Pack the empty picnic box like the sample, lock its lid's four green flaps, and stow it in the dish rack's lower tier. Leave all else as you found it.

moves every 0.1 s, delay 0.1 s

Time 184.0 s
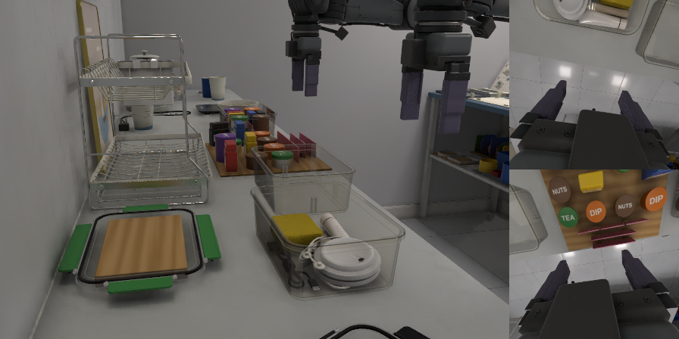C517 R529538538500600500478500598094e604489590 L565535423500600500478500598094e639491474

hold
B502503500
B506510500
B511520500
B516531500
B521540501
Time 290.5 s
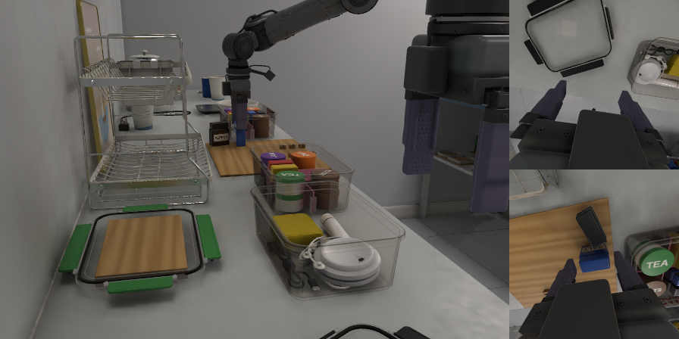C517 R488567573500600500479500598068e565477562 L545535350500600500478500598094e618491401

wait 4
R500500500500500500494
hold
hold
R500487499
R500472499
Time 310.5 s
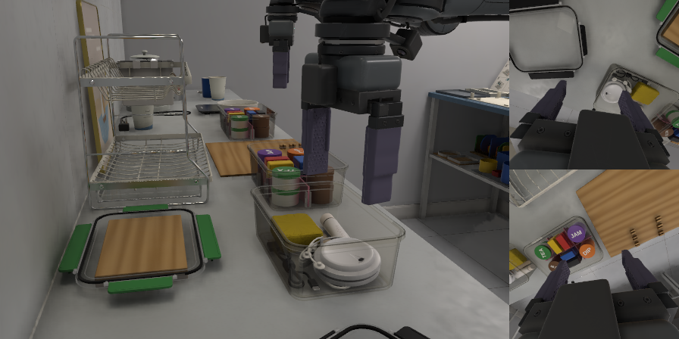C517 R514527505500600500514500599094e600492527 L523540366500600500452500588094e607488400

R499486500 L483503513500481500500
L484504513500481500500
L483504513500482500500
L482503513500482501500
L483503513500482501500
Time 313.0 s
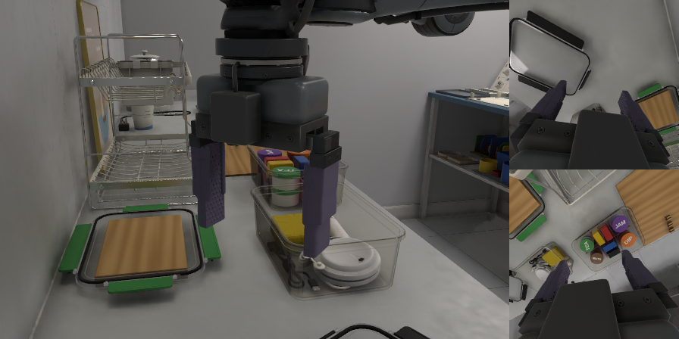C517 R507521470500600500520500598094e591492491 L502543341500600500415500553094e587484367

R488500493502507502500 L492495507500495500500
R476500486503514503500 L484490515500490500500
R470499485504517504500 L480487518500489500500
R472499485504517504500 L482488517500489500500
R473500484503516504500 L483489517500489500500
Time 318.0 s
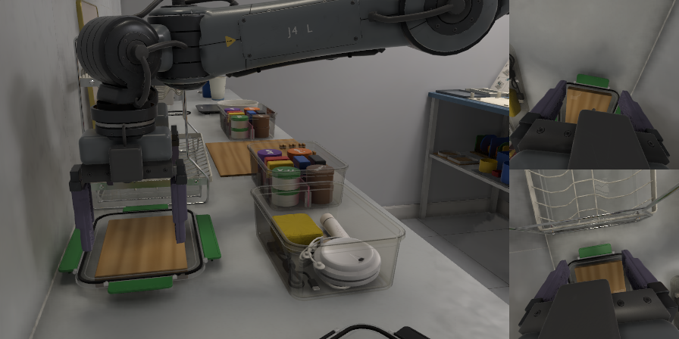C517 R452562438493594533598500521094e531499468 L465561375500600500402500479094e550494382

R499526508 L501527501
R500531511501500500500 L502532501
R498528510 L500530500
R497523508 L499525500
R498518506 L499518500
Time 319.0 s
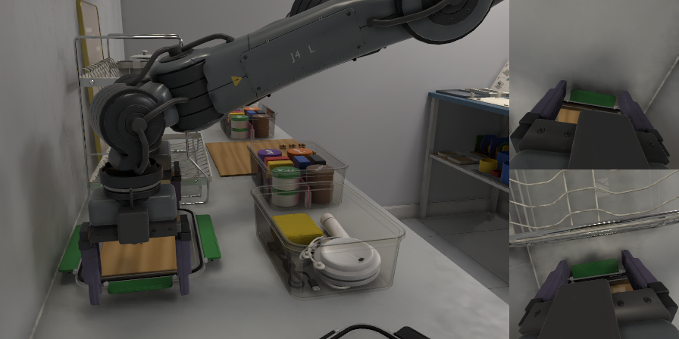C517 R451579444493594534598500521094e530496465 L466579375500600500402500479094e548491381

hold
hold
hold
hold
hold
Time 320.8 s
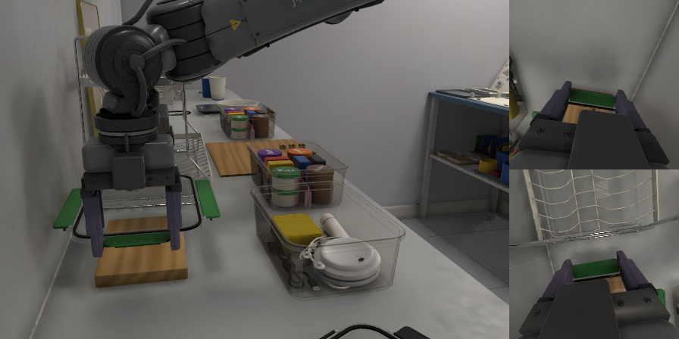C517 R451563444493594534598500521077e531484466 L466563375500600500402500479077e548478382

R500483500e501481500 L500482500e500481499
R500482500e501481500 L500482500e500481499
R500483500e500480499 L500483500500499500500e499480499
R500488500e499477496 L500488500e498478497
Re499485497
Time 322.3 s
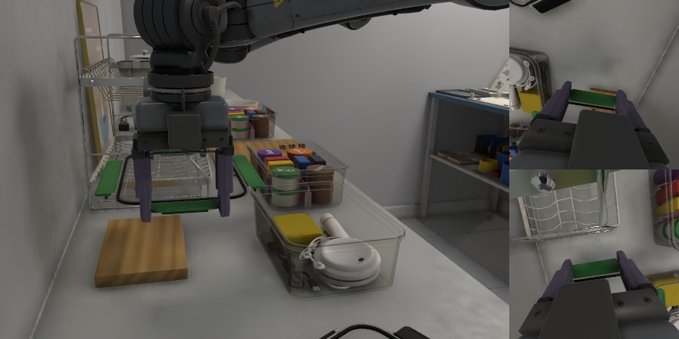C517 R469552442492594533598501521077e542486475 L483552374499600500402499479077e563483385

R550502498 L550502496e546534464
R549501498 L549501496e548529460
R549501498 L549501496e549522462
R549502498 L550501496e547516466
R550502497 L550501496e545511469
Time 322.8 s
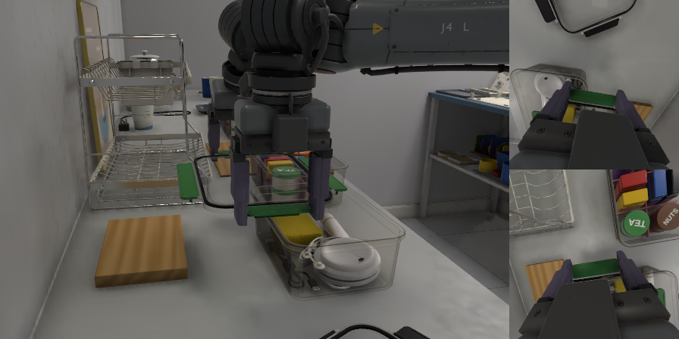C517 R496552441493594533598500521077e554497491 L510552373499600500402499479077e589500368

R550501497 L550502496e546508474
R549501497 L549501496e545505476
R549501497 L549501496
R542501497 L542501496
R523500499 L524500498
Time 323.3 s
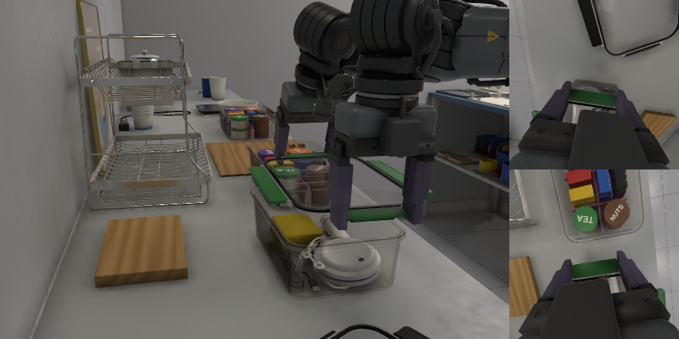C517 R523553439493594534598500520077e561500501 L537553372499600500402499480077e614504355

hold
R498499500
R500500500500500500500
B500498500
B500492500
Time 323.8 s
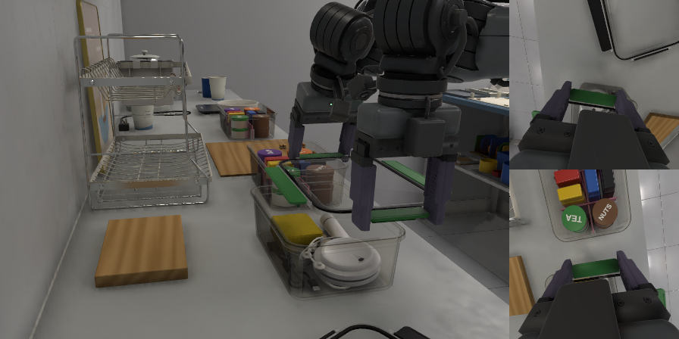C517 R527553439493594534598500520077e562500503 L541553372500600500402500480077e619504352

B499481500
B499469501
B499458501
B499450501
B498443501
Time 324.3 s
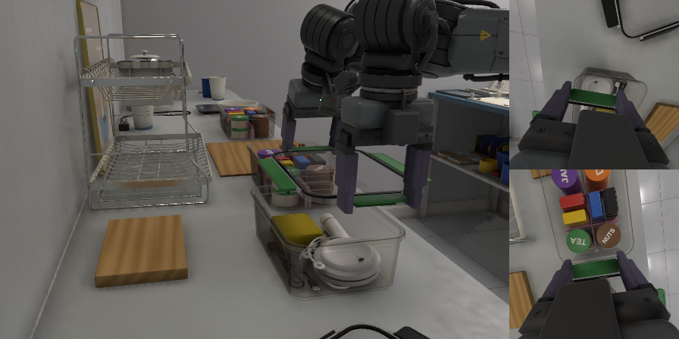C517 R524553454493594534598500521077e559500515 L538553386500600500402500479077e617504365

B498439501
B498437501
B498437501
B498439501
B499444501
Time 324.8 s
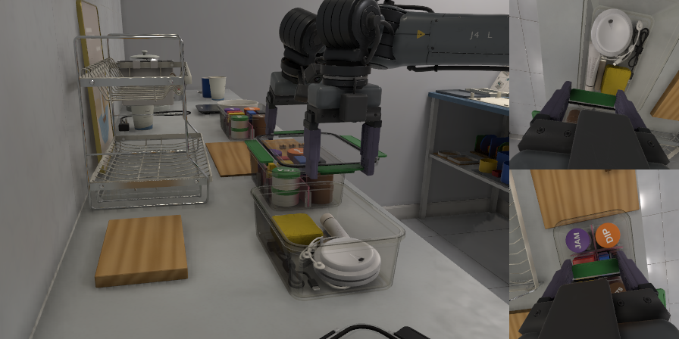C517 R517553488493594534598500521077e552500548 L532553420500600500402500479077e611504398

B499451501
B499459501
B499469500
B499480500
hold
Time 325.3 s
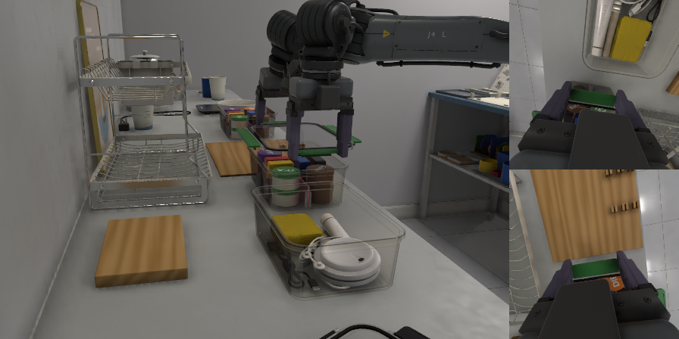C517 R512553511493594534598500521077e547500573 L527553443500600500402500479077e606504423

hold
hold
hold
hold
hold
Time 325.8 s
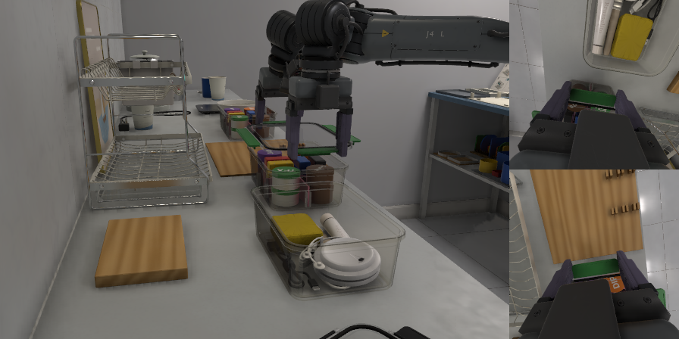C517 R512553511493594534598500521077e547500575 L527553443500600500402500479077e606504425

L500500499
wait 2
R500509503500500500500 L499509503500500500500
R501518506500501500500 L498518506
R501519506 L500519506
R500516502 L500516502
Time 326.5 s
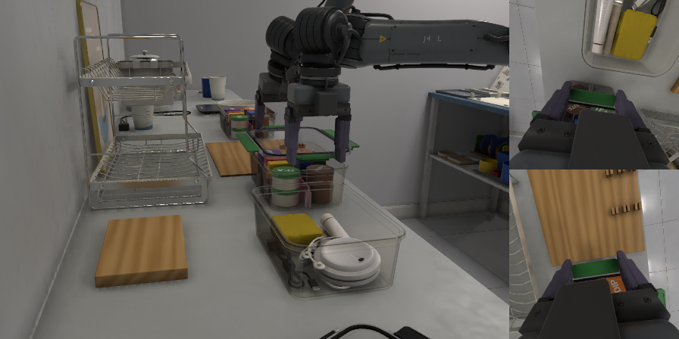C517 R512557512493594534598500521077e548501575 L527557445500600500402500479077e606505430

R500512499 L499512499
R500509500500500500512 L499509499500500500512
R500505500 L499504500
L500501500
hold
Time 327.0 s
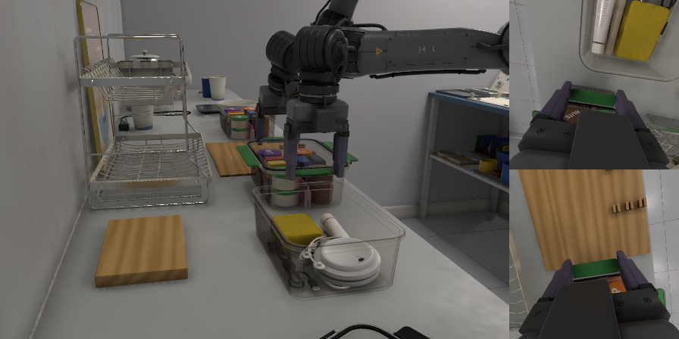C517 R512563513493594534598500520077e551502574 L526563445500600500402500480077e607506438

R500501500
hold
hold
hold
hold
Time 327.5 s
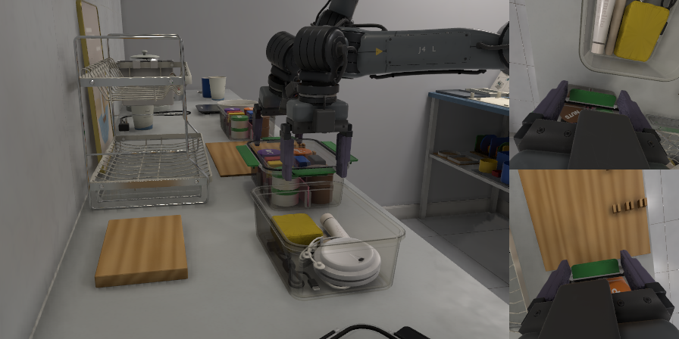C517 R512563513493594534598500521089e551502574 L526563445500600500402500479089e607506438

hold
R501487496 L499487500
R506476493499500500460 L495475500500500500460
R521481494494500501460 L478479495498500499460
R539492501489500502460 L462490496498500497460
R547498504486500502460 L455497501498500496500
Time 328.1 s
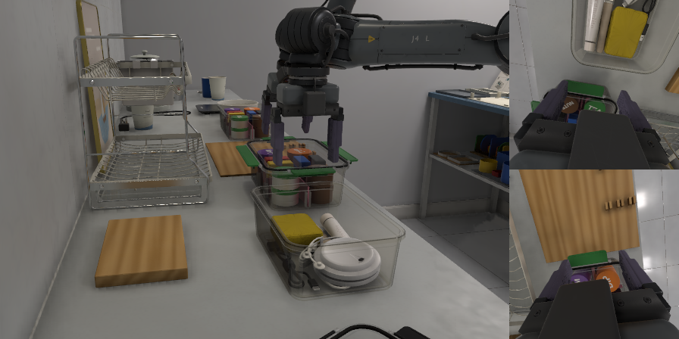C517 R519556511492596528598502521077e550501577 L520556444501600498402501479089e602505429

R546499498485500502460 L454499504497500497500
R539500485486500502460 L462499512496500497460
R530501473487499502460 L471500523497500497460
R521501462487499501460 L479501534497500497460
R516501454486500501463 L485501542497500497460
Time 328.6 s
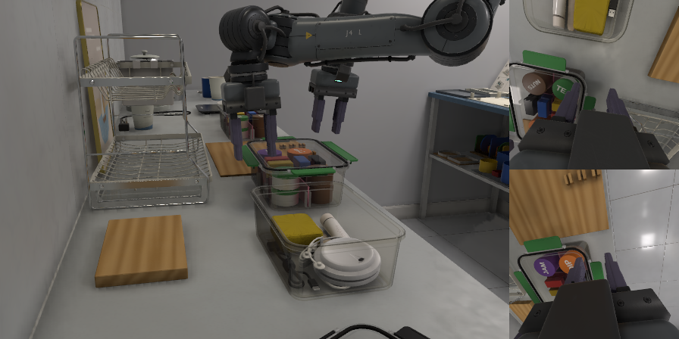C517 R540556504488599501597511520030e562502589 L499555451509599493403507479049e577501437

R513501449486500502500 L489501547497500498460
R510501450488499502500 L491501547497500498460
R505501468493500501500 L495500530
hold
R500500499
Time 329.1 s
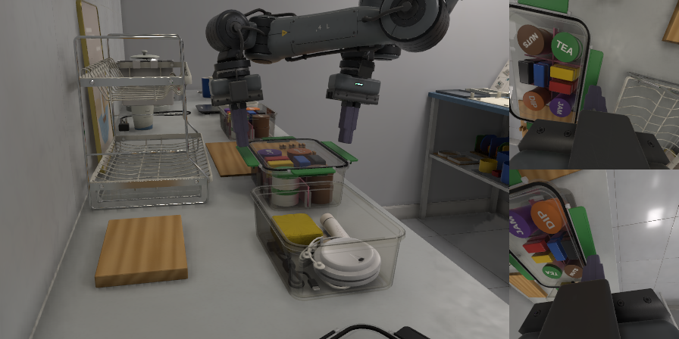C517 R546556482486597482597517517000e575506575 L494556472513598488403510478000e565496450

hold
L500500500
hold
R500504500 L500505500
R500513500 L500514500
R501519500 L501519501
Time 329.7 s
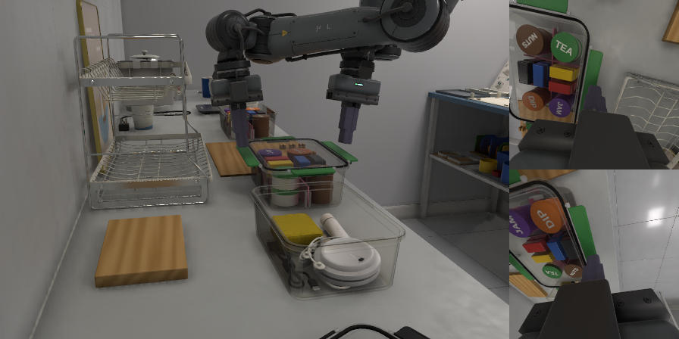C517 R546557482486597482597517517000e576506575 L494556471512599489403510478000e566496451

R500520500 L501520501
R497516500 L502516501500501500500
R495509499 L505509501
R493504498 L507504501
R492502498 L508502501
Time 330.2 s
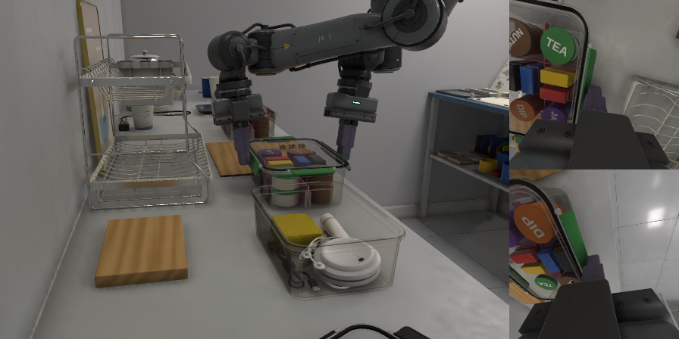C517 R545566481486597482597517517000e584506572 L495565472513599489403510479000e568497457

R490502498499500501500 L510502502
R487502497 L512503502
R487501497 L513503503
hold
L510502502
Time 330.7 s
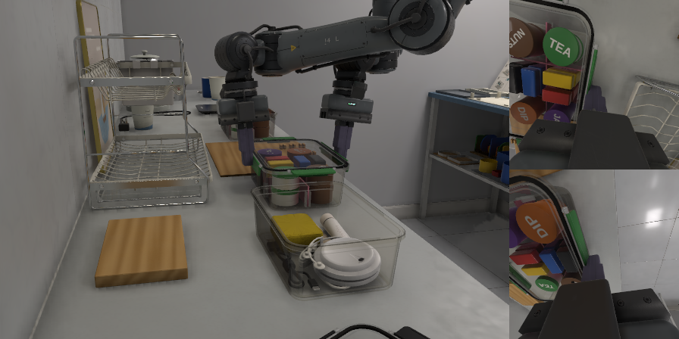C517 R543566481488598482597515518000e586506571 L497565472510599488402507479000e570498456

hold
hold
hold
Le504502496
Le508504494
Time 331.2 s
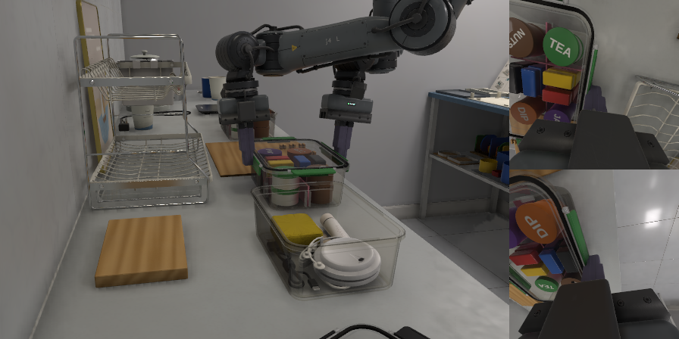C517 R543566481489598482597514518000e586506570 L497565472509599488402507479000e571498455

Le509505493
Le509505494
hold
Le508503497
R494500499 L505501501
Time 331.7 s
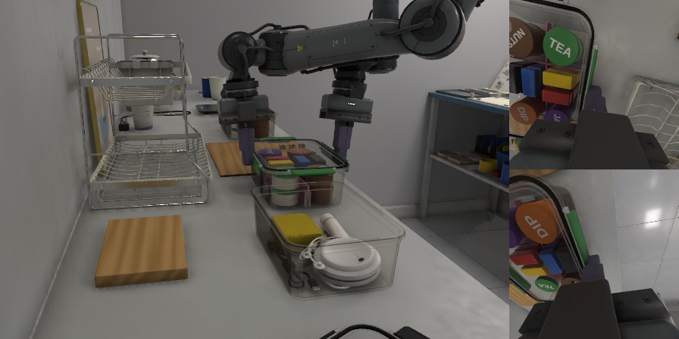C517 R543566481489598482597514518000e586507570 L497565472509599488402507479000e574500453

R501498500 L498499499
R505490501 L494491499
R507479501 L491479498
R501477506 L497476494500500501500
R490480515501500501500 L508479487501500503500e517508481
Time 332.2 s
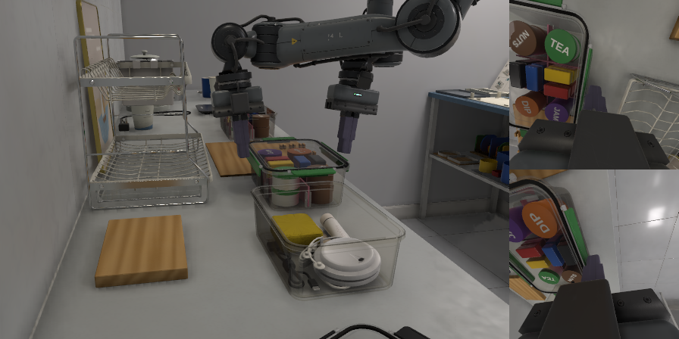C517 R545560482486597481597517517000e581507574 L494560471512599489403509479000e572499452

R480486524502500501500 L520487478501500506500
R469493532502500502500 L529494469502500509500
R465497537502500502500 L534498465502501511500
R464498538502500502500 L536499465502501511500
R462498537503500503500 L536499465502501511500
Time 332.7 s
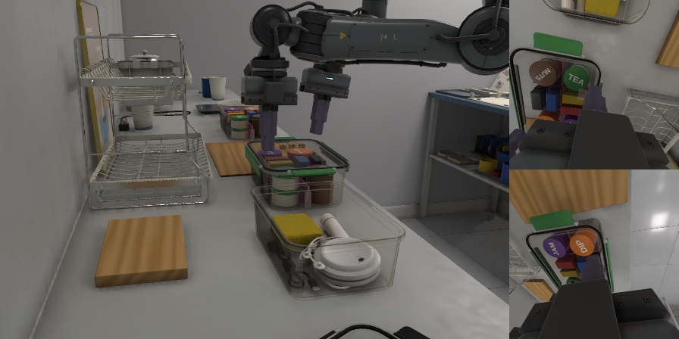C517 R530555498483597484596520518000e579506583 L508554457496600491402494480000e592505438

R462498538503499503500 L535498465502500511500
R466498534502499503500 L530499469501500512500
R473499528501500505500 L524500477500501513500
R481500519499500509500 L516500485498501514500
R489500509496499514500e526494509 L508500493497500516500
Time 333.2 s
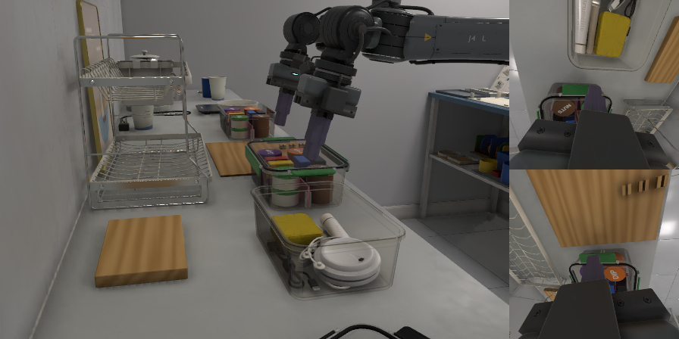C517 R512554515476596487595526519000e589505583 L524553441473596494406472481000e625505442

R496500502494499517500e529491513 L503500497496499517500e535488525
R499500500494499518500e528490514 L501501500496499518500
R499500498494498518500 L499501500496500518500
R500500497494498518500 L499501502496500518500
R500500497494499517500 L499500503497500518500e522488498
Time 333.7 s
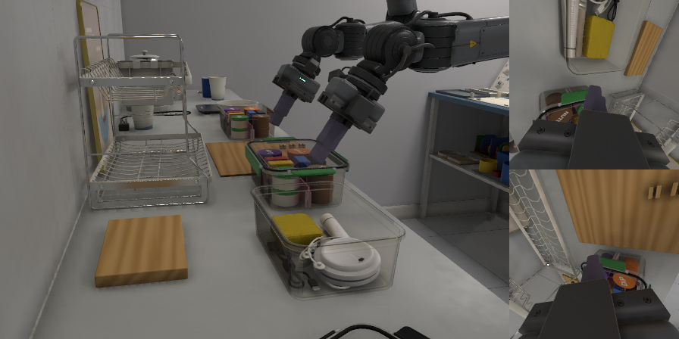C517 R510554516451584477583553517000e603500588 L526553440446583487418445483000e644498456

R501501497495500517500 L499500503498501518500
R501501497496500518500 L499501502498502518500
R500501498497501518500 L499501502498503517500
R500500497497501518500 L499501503498504517500
R500500497497501518500 L498501502499504518500
